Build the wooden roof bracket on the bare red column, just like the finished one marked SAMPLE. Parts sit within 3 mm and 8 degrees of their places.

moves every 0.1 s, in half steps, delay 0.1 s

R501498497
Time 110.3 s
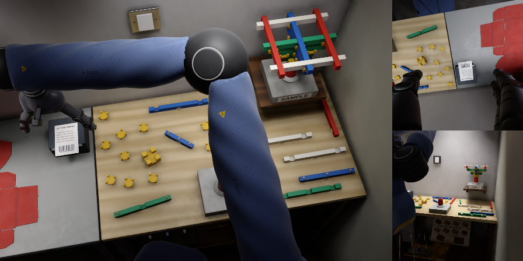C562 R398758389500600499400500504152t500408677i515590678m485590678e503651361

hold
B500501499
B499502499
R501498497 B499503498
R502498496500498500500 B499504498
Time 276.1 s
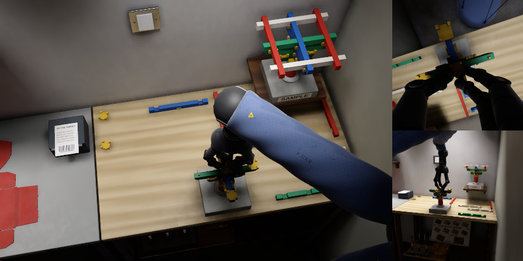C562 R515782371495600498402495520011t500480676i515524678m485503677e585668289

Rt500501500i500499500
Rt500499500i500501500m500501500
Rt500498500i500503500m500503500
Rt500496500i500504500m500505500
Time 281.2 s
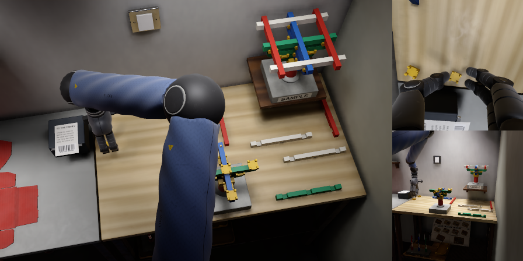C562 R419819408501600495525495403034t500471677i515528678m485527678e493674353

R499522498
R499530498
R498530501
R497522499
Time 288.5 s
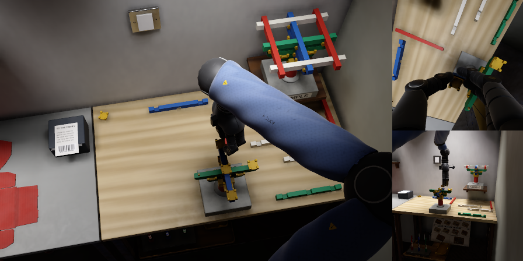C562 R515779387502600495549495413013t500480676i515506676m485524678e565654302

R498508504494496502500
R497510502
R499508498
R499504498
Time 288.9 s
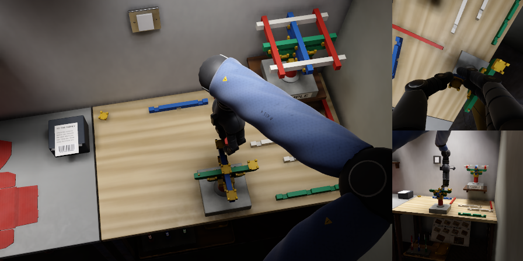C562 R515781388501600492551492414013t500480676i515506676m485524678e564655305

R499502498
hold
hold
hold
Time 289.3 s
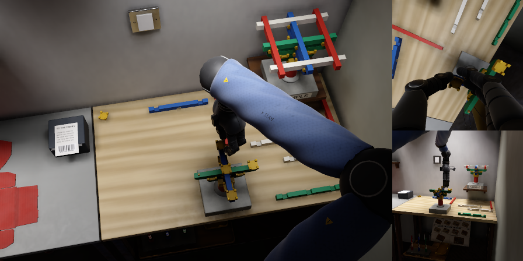C562 R515782388501600492551493414013t500480676i515506676m485524678e565656305

Rt500501500m500497499
Rt500499500m500501500
Rt500498500i500502500m500502500
Rt500497500i500504500m500503500
Rt500496500i500505500m500504500
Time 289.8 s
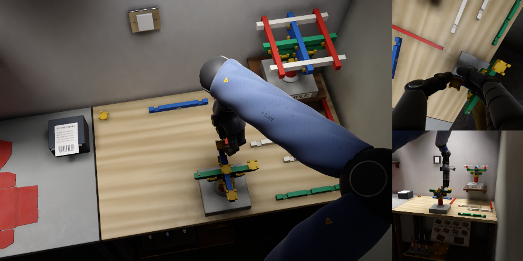C562 R515782388501600492551493414015t500478676i515507676m485525678e565656305

Rt500494500i500513501m500506500
Rt500496500i500516501m500503500
Ri500514501m500499500
Ri500509501m500497500
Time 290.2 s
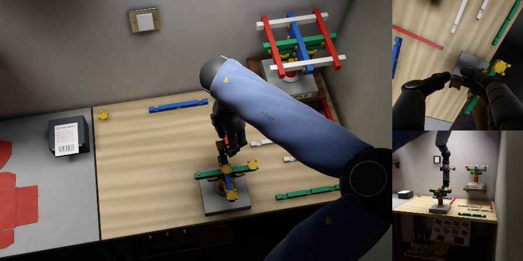C562 R515782388501600492551493414029t500473677i515518677m485530678e565656305

Rm500497500
R496488498
R496472498e492486495
R497472499
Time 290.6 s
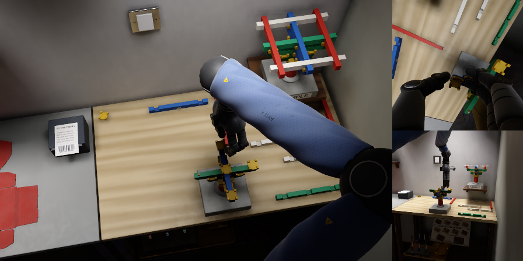C562 R515781388501600492551493414032t500472677i515526678m485527678e565655305

R497484499
hold
hold
hold
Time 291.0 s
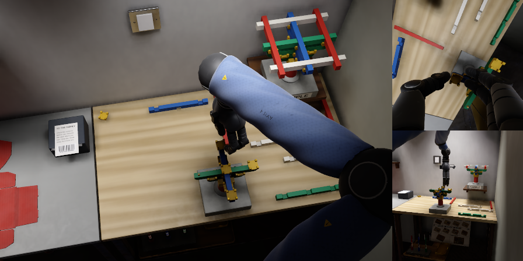C562 R515778388501600492551493414032t500472677i515526678m485527678e564653303

R493494500500498500500t500499500i500501500m500501500
R470484512502496499500t500490500i500510500m500509500
R443476525502494499500t500482500i500518500m500517500
R420474535502492499500t500476500i500525500m500524500
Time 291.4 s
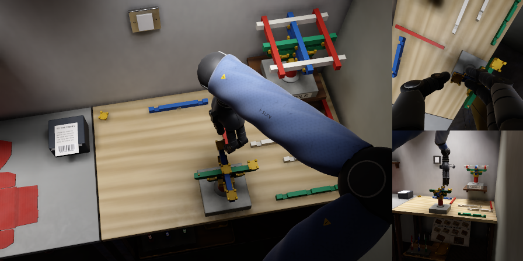C562 R513777389502600493552493415035t500470677i515528678m485528678e562652305

R411480539503490501500t500473500i500527500m500527500e442492547
R406490539501490502500t500473500i500528500m500528500e439498549
R406500535501492502500t500475500i500525500m500526500e441506553
R408512534503492501500i500518499
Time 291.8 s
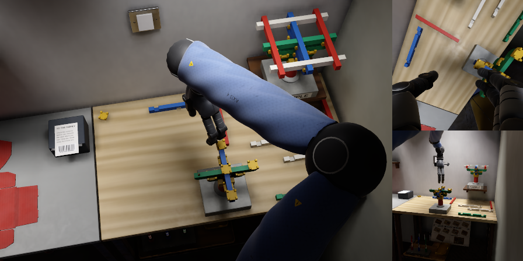C562 R495773398502600494558494419095t500440677i515558679m485558679e549650314

R408522534503492501500t500491499
R409532533503492501500m500503499
R412536533503492501500t500498500i500501500
R414540532504492502500t500499500e444532553
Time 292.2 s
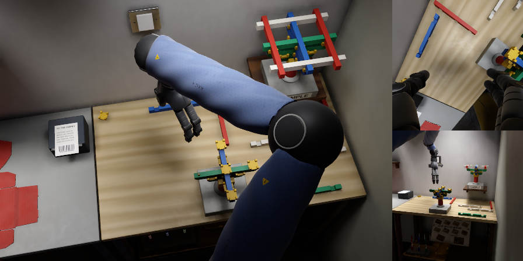C562 R476778406502600494563494422128t500424677i515575678m485575679e536653326

R415544531504492502500e443534552
R417546530503492501500e442538550
R418550532501492502500e440542551
R421552532504492502500
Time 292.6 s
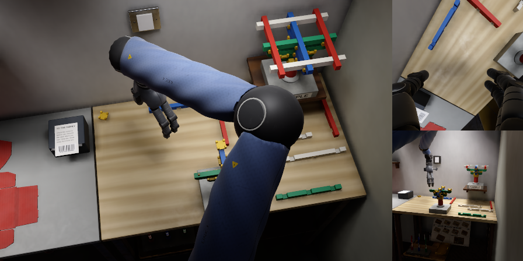C562 R460787412502600496567496426130t500423677i515576678m485575678e523660338

R421552530504492502500
R423552529503492501500
R421554530503492501500
R421554530504490502500
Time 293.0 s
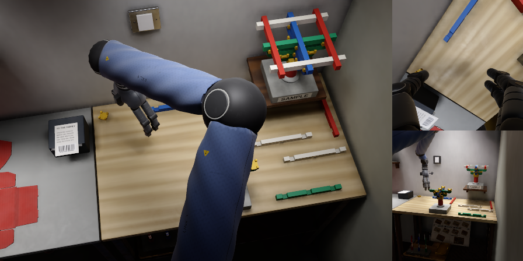C562 R441800420501600497572497430130t500423677i515575678m485575678e509669348

R426554529504490502500
R434548526503492501500
R445540522503492501500
R457530514504492502500
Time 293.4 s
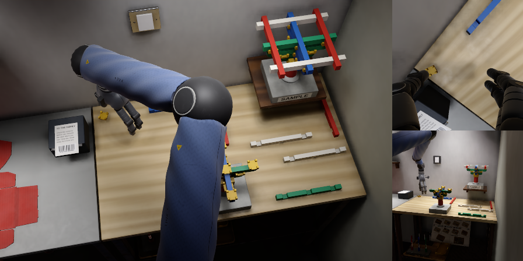C562 R426812427501600498576498435130t500423677i515575678m485575678e495679355

R469520511504492502500
R478512507503492501500e477512505
R488506503503492501500e485506503
R493500500e494504502
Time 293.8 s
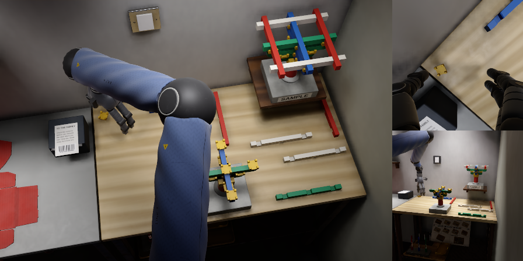C562 R419817430500600499580499440130t500423677i515575678m485575678e488683358

hold
R499498498
hold
hold
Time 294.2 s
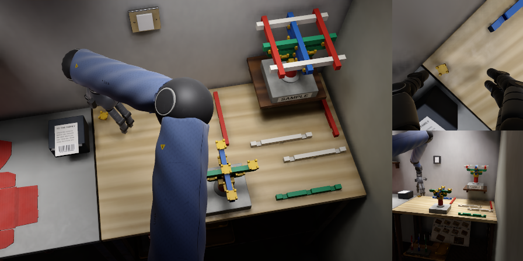C562 R418818430500600500581500442130t500423677i515575678m485575678e488683357

R499498498
hold
R501500497
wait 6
R498510501
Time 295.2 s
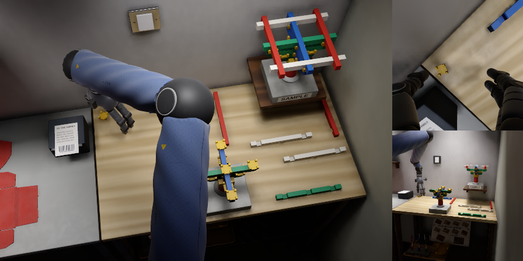C562 R418818430500600500581500442130t500423677i515575678m485575678e488683357

R498522501
R497526499
R499524498
R499518498
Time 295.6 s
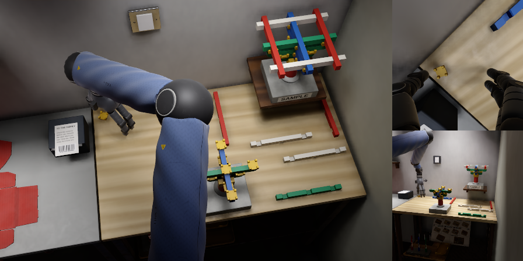C562 R418822431500600500581500442130t500423677i515575678m485575678e487686359

R499510498
R503502493
R510500489
R516498487
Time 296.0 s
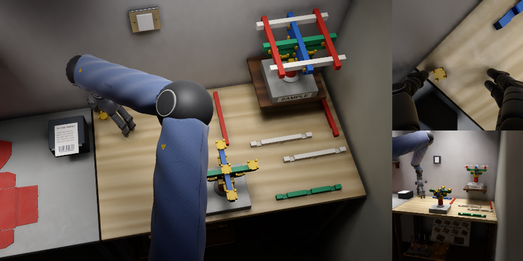C562 R418825430500600500581500442130t500423677i515575678m485575678e488687359

R519498485
R521496484
R520498482
R519498485
